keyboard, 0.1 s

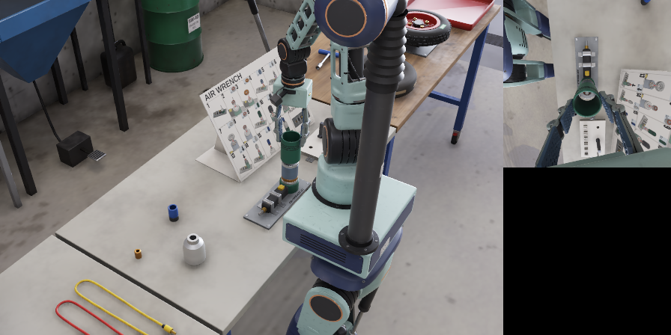R 104 1005 1379, 1 100 0, -94 1 35, 57. Base. Camera 2029, -1 63 78, 100 1 0

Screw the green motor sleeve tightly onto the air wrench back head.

> f3 x10
